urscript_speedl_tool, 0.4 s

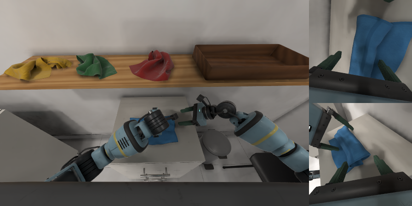R 151 482 319, -74 63 23, 30 1 95, 77. L 4 500 298, -2 86 51, 5 51 -86, 110. Base. Head 0 49. Camera 1324, 0 75 66, 100 0 0

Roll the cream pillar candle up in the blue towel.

speedl(in_tool([0.000, 0.000, 0.000, 0.00, 0.00, 0.00]), a=5) # right
rq_move(77) # right
speedl(in_tool([0.001, -0.001, 0.060, -0.42, 0.00, 0.00]), a=5) # left
rq_move(17) # left
set_base([0.000, 0.000, 0.000])
set_head([0.00, 0.00])
